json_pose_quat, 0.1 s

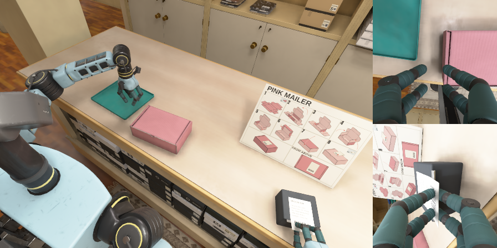R 346 -656 981, 85 19 -50, -49 -11 -87, 0, tips 19 -6 130, 19 6 130, -19 6 130, -19 -6 130. L 531 150 1065, 0 0 -100, 0 -100 0, 23, tips 18 20 131, 19 -20 131, -19 -20 131, -19 21 131. Base. Camera 9 -379 1701, 60 28 -75, 45 -89 2
{"right": {"position": [0.346, -0.656, 0.981], "rotation": [0.391, -0.677, 0.540, -0.312], "gripper": 0.000, "thumb": [0.019, -0.006, 0.130], "index": [0.019, 0.006, 0.130], "middle": [-0.019, 0.006, 0.130], "ring": [-0.019, -0.006, 0.130]}, "left": {"position": [0.531, 0.150, 1.065], "rotation": [0.002, -1.000, 0.001, 0.002], "gripper": 0.023, "thumb": [0.018, 0.020, 0.131], "index": [0.019, -0.020, 0.131], "middle": [-0.019, -0.020, 0.131], "ring": [-0.019, 0.021, 0.131]}, "base": [0.000, 0.000, 0.000]}

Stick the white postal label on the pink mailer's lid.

{"right": {"position": [0.345, -0.656, 0.980], "rotation": [0.390, -0.677, 0.540, -0.311], "thumb": [0.019, 0.005, 0.125], "index": [0.019, -0.010, 0.121], "middle": [-0.019, -0.011, 0.121], "ring": [-0.019, 0.011, 0.121]}, "left": {"gripper": 0.024, "ring": [-0.019, 0.020, 0.131]}}
